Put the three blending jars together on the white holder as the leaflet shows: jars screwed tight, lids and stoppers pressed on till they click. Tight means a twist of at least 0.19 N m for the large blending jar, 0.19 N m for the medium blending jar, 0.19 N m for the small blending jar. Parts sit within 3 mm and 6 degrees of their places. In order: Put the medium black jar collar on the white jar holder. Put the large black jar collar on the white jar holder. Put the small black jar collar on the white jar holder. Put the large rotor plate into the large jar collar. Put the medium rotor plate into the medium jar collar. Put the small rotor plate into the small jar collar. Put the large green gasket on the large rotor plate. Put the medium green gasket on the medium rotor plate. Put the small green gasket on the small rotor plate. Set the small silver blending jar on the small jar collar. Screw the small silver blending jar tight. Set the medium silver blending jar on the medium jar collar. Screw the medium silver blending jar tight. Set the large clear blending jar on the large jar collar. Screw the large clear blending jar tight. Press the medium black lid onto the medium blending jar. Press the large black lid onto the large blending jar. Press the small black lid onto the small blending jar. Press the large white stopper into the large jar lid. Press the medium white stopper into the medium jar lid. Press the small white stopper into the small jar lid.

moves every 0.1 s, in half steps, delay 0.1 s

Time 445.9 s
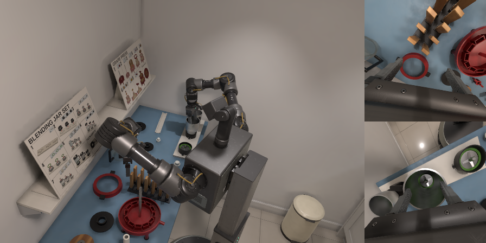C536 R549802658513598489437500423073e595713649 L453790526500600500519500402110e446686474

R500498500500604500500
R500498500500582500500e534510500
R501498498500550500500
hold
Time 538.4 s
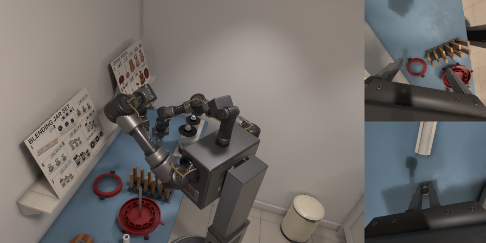C536 R491833640491594533597500526016e549736618 L466755556500600500562500421110e451671497

R500496500
R500480500
R503458503
R515430511500504500500
R532412525500506500500
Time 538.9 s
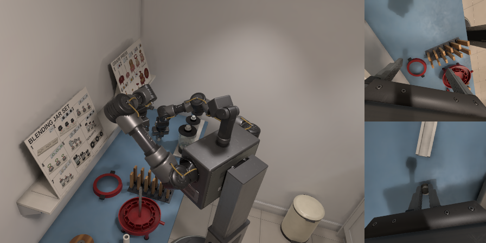C536 R491828641491594533597500526016e551731620 L466755557500600500562499421110e451671497

R557406545500512500500
R579414562500516500500
R594428573498520499500
R599436579498522499500e584450539
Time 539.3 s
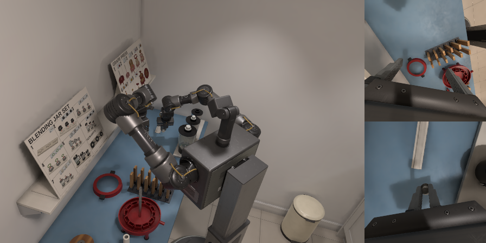C536 R502811650494594534598500518016e564720628 L466755556500600500562500421110e451671497

R603444580500522500500
R605448581501522498500
R607454581501522498500
R606456583500522500500
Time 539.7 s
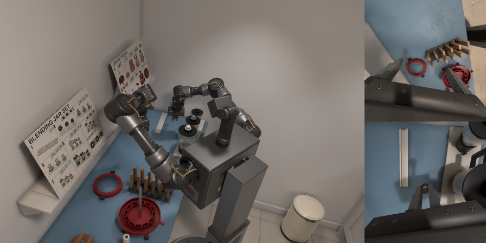C536 R521800666498594534600500504016e580713635 L466755556500600500562499421110e451671497

R606462583500524500500
R605464585500524500500
R604470583500522500500e560486510
R601474580500522500500
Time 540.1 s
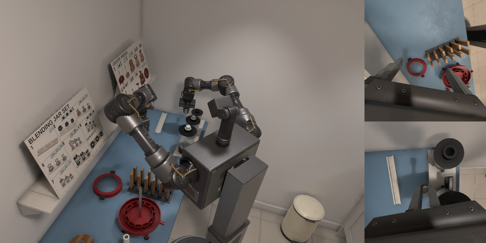C536 R541793682504594534599500488016e594710638 L467755557500600500562500421110e451671497

R591486570501520498500
R578500560501516498500
R550516541503510499500
R528524523502506501500
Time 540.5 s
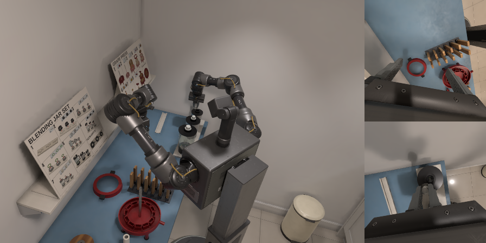C536 R557791695508594533597500476016e600711640 L467755557500600500562500421110e451671497

R512518510
R503508503500502500500
hold
hold
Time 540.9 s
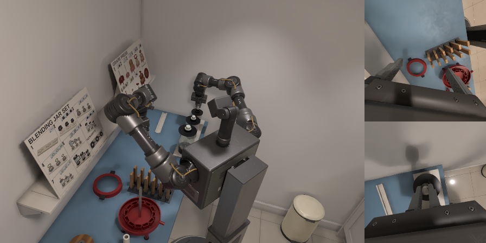C536 R560795698509594533597500474016e600713640 L466755557500600500562500421110e451671497

hold
R499504497
R499508497
R499514497
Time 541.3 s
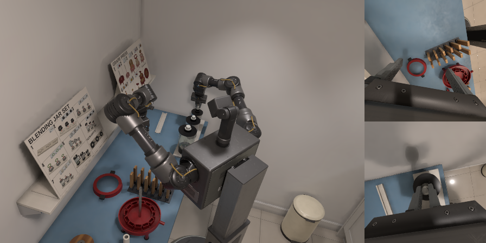C536 R560795697509594533597500474016e600713640 L466755557500600500562500421110e451671497

R500518500
R500520500
R500518500
R500514500
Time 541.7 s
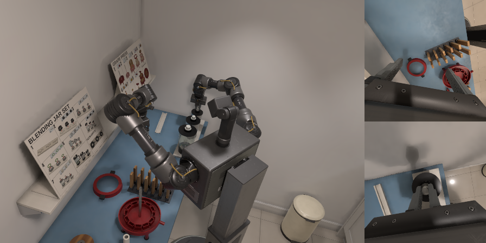C536 R559799697509594533597500474016e600715640 L466755557500600500562500421110e451671497

R500510500
R501510498
R501510498
R501512498
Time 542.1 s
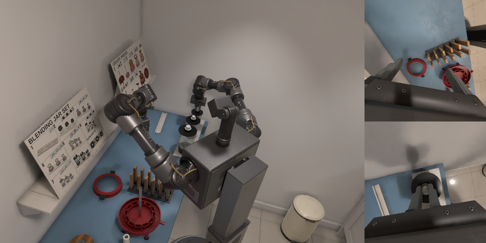C536 R560800697509594533597500474016e600716641 L466755556500600500562500421110e451671497

R501516498
R501518498
R500520500
hold
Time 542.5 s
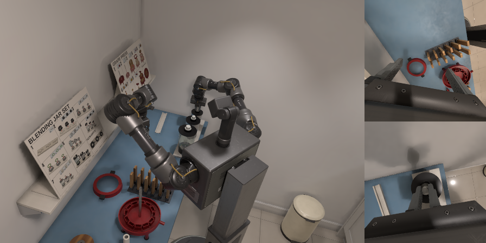C536 R559800697509593534597501474016e600717641 L467755556500600500562500421110e451671497

hold
hold
R501508498
R501500498498500499514
R500498500
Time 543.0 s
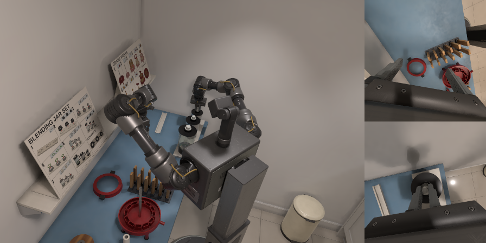C536 R560800697509594534597501474016e600716641 L467755556500600500562500421110e451671497

hold
hold
R501494498
R501476498
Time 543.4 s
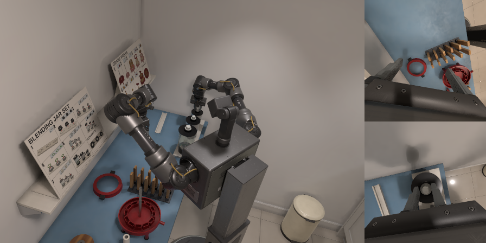C536 R559800697509594533597500474030e600716641 L466755556500600500562500421110e451671497

R501452498
R501414496e505446489
R507384490e509428484
R513362479e518408474
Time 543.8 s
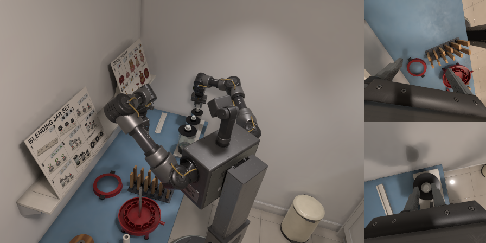C536 R560789697509594533597500474030e602708639 L466755557500600499562499421110e451671497

R520360469498500499540e525404468
R521370467498500499540e520404462
R519390472498500499540e515422465
R515420479501500498540e508444473
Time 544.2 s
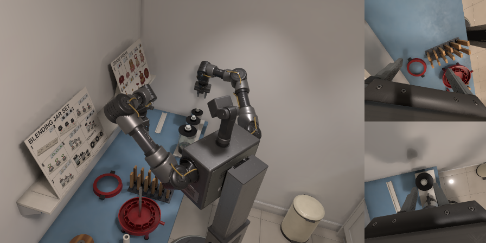C536 R563764692508594533597500474055e606690633 L467755556500600500562500421110e451671497

R508444488500500500540e504460480
R504472493498500499534
R501488498498500499500
hold
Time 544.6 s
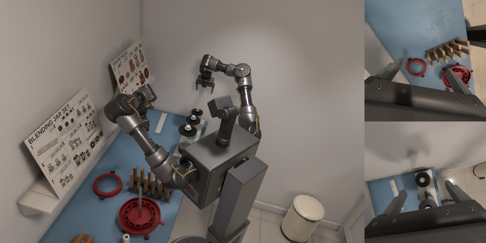C536 R565754689508594533597500474110e607685630 L466755556500600500562500421110e451671497

hold
hold
hold
hold
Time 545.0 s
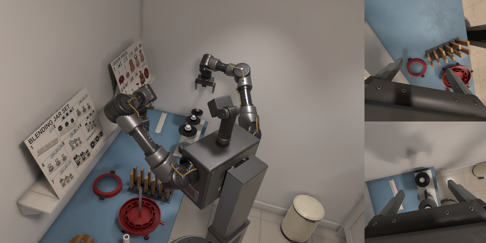C536 R565754690509594533597500474110e606685630 L466755557500600500562500421110e451671497

hold
hold
hold
hold
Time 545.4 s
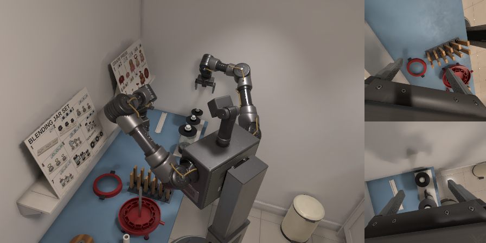C536 R565754690509594533597500474110e606685630 L466755557500600500562500421110e451671497

hold
hold
hold
hold
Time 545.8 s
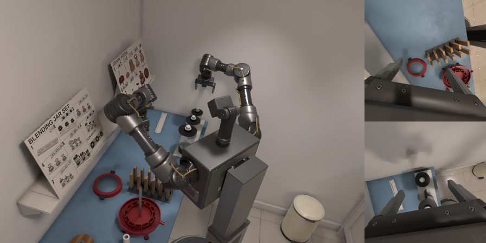C536 R565754690509594533597500474110e606685630 L466755557500600500562500421110e451671497

done
